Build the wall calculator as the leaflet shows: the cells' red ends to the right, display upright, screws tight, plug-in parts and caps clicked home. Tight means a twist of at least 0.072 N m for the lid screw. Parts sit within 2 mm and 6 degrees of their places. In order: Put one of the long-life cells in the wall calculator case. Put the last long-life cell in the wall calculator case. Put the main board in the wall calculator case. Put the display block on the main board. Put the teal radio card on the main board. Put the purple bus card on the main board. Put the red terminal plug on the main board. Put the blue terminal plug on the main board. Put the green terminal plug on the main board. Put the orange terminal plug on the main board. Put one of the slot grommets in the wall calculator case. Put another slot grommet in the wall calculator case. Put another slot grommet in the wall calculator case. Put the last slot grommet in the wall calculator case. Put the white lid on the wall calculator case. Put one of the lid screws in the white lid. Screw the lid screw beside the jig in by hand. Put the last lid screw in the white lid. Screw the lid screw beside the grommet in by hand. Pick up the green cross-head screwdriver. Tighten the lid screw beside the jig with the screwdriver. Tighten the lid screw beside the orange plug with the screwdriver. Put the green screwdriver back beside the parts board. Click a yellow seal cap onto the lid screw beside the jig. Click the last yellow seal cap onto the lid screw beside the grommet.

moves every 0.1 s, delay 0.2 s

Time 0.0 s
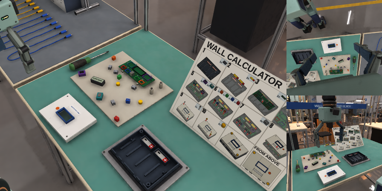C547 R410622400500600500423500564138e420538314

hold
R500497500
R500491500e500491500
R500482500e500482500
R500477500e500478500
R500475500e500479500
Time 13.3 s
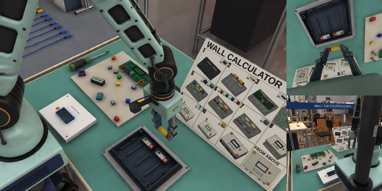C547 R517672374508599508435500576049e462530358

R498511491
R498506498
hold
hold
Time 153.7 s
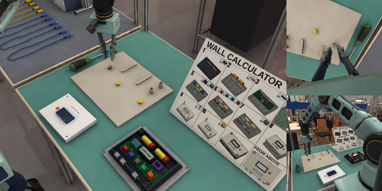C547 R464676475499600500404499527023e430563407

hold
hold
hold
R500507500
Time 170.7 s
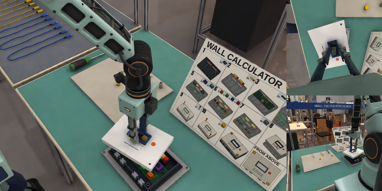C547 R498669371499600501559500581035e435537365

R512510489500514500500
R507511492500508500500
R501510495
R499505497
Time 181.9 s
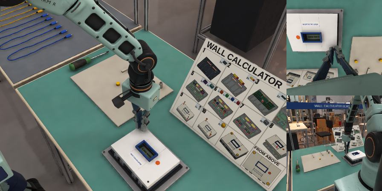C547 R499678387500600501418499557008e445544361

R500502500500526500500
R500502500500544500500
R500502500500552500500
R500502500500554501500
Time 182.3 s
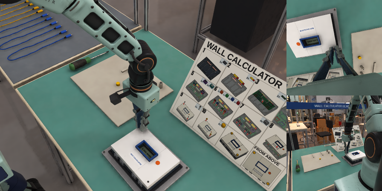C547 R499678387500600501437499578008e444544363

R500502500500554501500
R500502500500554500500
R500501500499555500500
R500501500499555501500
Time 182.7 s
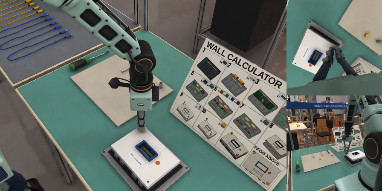C547 R499679387499600501511499599008e441544370

R500501500500554500500
R500501500500554500500
R500501500500553500500
R500501500499554500500
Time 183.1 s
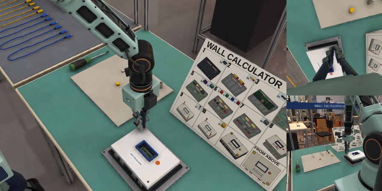C547 R499679387500600501580500560008e438545378

R500501500499554500500
R500501500500553500500
R500501500500554500500
R501501500499554500500
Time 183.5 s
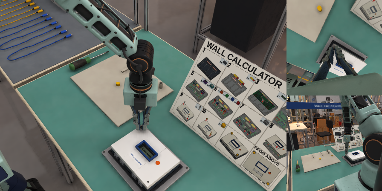C547 R498679387499600501599501484008e436548386

R501501501499554500500
R501501500500553500500
R501501500500553500500
R501501500500550500500
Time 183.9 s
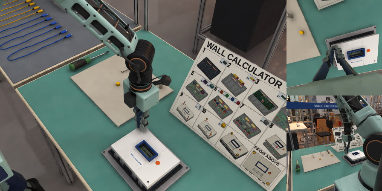C547 R498679387499600500556501417008e433552394

R501501500499531500500
R501501500499511500500
hold
hold
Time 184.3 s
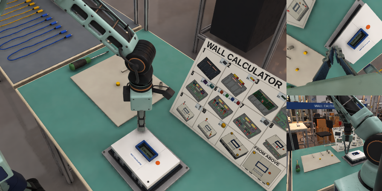C547 R498679387499600500502500400008e431556400

R501501500500496500509
R501501500500490500500
R501501500500473500500
R500501500500455500500
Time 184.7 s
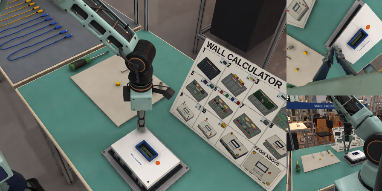C547 R499679387499600500505500400010e431556400

R500500500500447499500
R500500500500446500500
R499500500500445500500
R500500500500446500500
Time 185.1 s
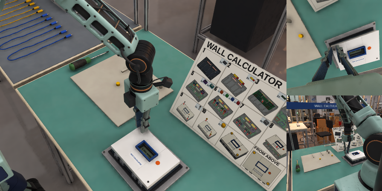C547 R499679387499600500565500424017e433552395

R500500500501446500500
R500500500501446500500
R500500500500445500500
R500500500500446500500
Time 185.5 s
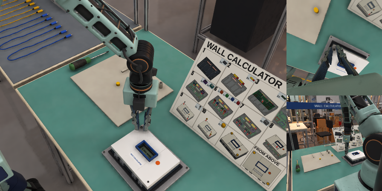C547 R499679387499600501600501496017e436548387

R500501500500446500500
R500501500500446500500
R500501500500445500500
R500501499500446500500
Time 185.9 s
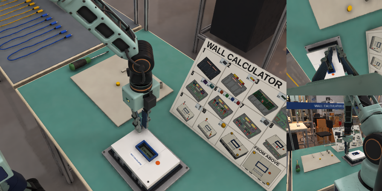C547 R499679387499600500571500571017e438546379

R500501499500446500500
R500501499500446500500
R500501500500446501500
R500501500500446501500
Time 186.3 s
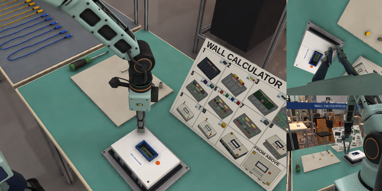C547 R499679387500600500496500600017e441544371

R500500500501445500500
R500501501501446500500
R500501500500445500500
R501501500500445500500
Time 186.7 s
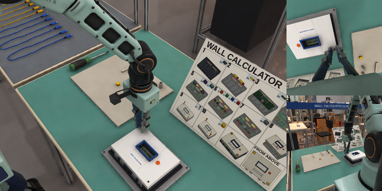C547 R499679387500600501425499566017e444544364

R501501500500446500500
R500501499500447500500
R499501500500446500500
R499500500500446500500
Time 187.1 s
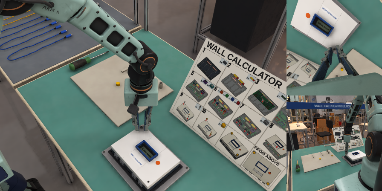C547 R499679387500600500401500489017e447545356

R500500499500446500500
R500501499501450500483
R500501500501471500500
R500500500500498500500
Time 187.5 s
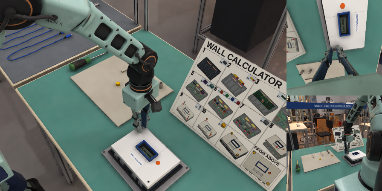C547 R499679387500600500439500421017e450547349

R500500500500525500500
R500500500500545500500
R500500500500553501500
R500500501500555501500
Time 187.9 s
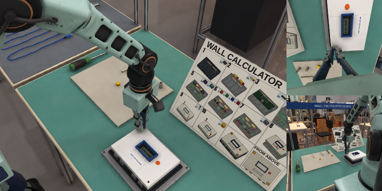C547 R499679387500600501432501427008e450547347

R500500501499554500500
R501500501499555500500
R501500501500555500500
R500500500500554500500
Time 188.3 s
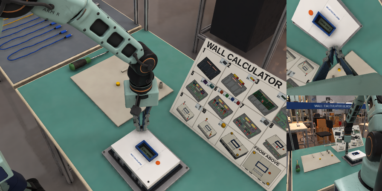C547 R499679387500600501400500500008e447545355

R501500500500555500500
R501500500500554500500
R501500500500554500500
R501500500500554500500
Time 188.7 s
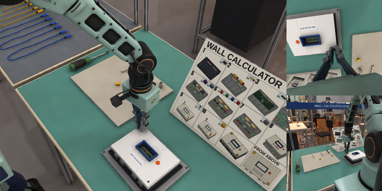C547 R499679387500600501432499573008e445544363

R501500500500554500500
R501500500500554500500
R501500500500554500500
R501500500500555500500
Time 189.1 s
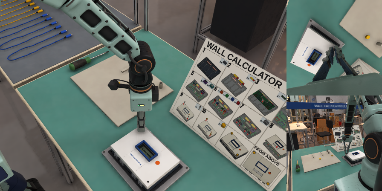C547 R498679387499600501506499600008e442544370

R501500500500556500500
R501500500500555500500
R501500500500555500500
R501500499500555500500
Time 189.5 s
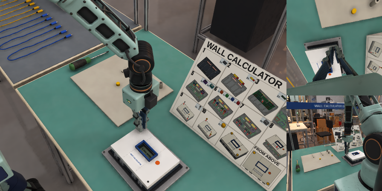C547 R498680387499600500577500564008e439546378

R501500499500556500500
R500500499500556500500
R500501500500556500500
R500501500500555500500
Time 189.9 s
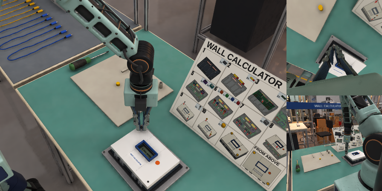C547 R499680387499600501599501486008e436548386

R500500500500555500500
R500500500500555500500
R500500500500554500500
R500500500500551500500
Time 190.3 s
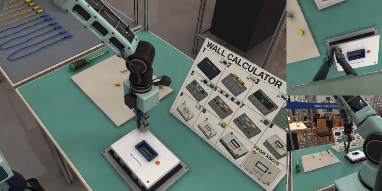C547 R499680387499600501557501418008e433552394

R500500500500532500500
hold
R500500500500502500500
hold
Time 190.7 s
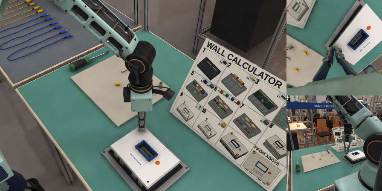C547 R499680387499600501502501400008e431556400

hold
R500500500500497500514
R500500500500491500509
R500500500500473500500
R500500500500455500500
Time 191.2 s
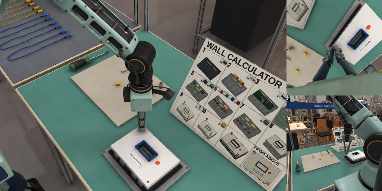C547 R499680387499600501503501400008e431556400

R500501500500446500500
R500501500500446500500
R500501501500446500500
R500501501500445500500
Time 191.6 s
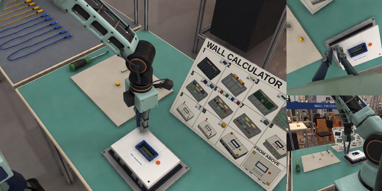C547 R499679387499600500557501418017e433553395

R500501500500446500500
R500501499500446500500
R500501498500445500500
R500501498500445500500
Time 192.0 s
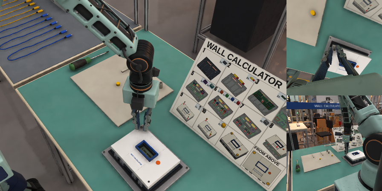C547 R499679387499600500599501486017e435549387

R500501499500446500500
R500501499500445501500
R500501499500446501500
R501500499501447500500
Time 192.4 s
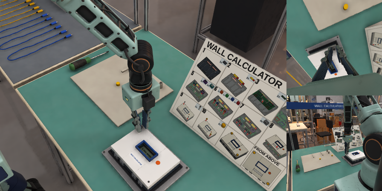C547 R499679387500600500578500563017e438546379

R500500500501446500500
R499500500500445500500
R500501501500445500500
R500500500500445500500
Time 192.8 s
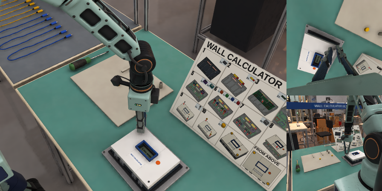C547 R499679387499600500507500600017e441545371

R500500500500447500500
R500500500501446500500
R500500500501446500500
R500501500500446500500
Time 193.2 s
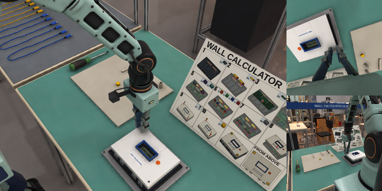C547 R499679387500600500432500573017e444544364

R500501500500445500500
R500501500500445500500
R500501499500446500500
R500501500500445500500
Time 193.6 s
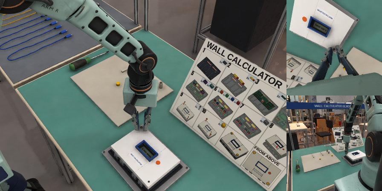C547 R499679387500600501400500499017e447545356

R500500500500447500500
R501500500500450500483
R500501500501471500500
R500501500501498500500
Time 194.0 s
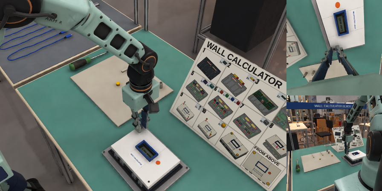C547 R499679387500600500432500427017e450547349

R500501500500525500500
R500501501499545500500
R500500501500553500500
R500500501500554500500
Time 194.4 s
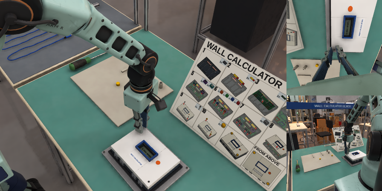C547 R499679387500600501439501421014e450547347

R500500500500554500500
R500500501500555500500
R500500501500555500500
R501500501500554500500
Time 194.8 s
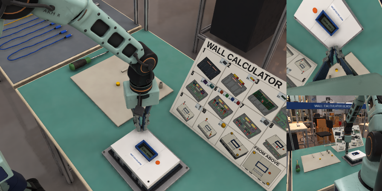C547 R499679387500600501401500489008e447545355

R501500501500554500500
R501500500500556500500
R501500500500555500500
R502500500500555500500
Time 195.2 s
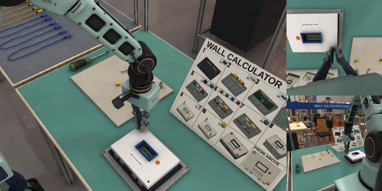C547 R498679387499600500424499565008e445544363

R502500500500556500500
R502500500500556500500
R502500500500555499500
R502500500500555500500
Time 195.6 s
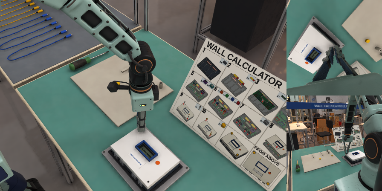C547 R498679387499600501496499600008e442545371

R501500500500555500500
R501500499500555499500
R501500499499555500500
R501500499500554500500
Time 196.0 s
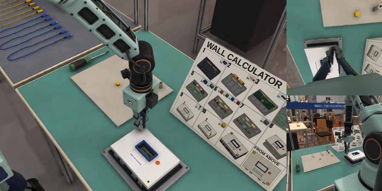C547 R498680387499600501571500571008e439546378

R501500499500554500500
R501500499500555500500
R500501499499556500500
R500500499499556500500
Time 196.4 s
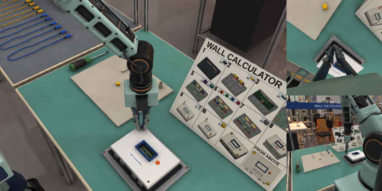C547 R499680387499600501600501498008e436548386

R500500499500555500500
R500500499500555500500
R499500500500554500500
R499500500500551500500
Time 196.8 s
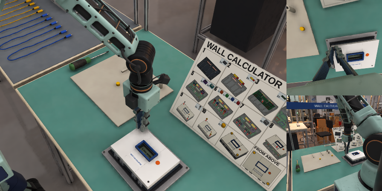C547 R499680387499600501565501424008e433552394

R500500500500532500500
R500500500500512501500
hold
hold
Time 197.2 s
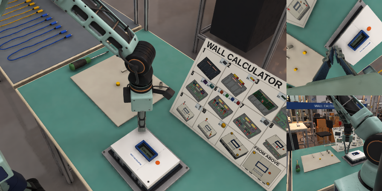C547 R499680387500600501504501400008e431556400

R500500500500497500514
R499500500500491500509
R499500500500473500500
R500501500500455500500
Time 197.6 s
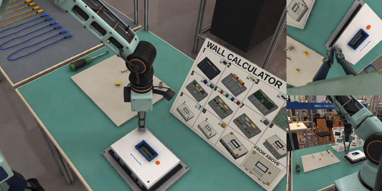C547 R499680387499600501503501400008e431556400

R501501500500447500500
R501501501500445500500
R500501501500446500500
R500501500501445500500
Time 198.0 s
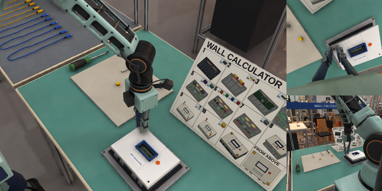C547 R499679387499600500557501418017e433553395

R500501500501445500500
R500501500500446500500
R500501501500445500500
R500501500500445500500
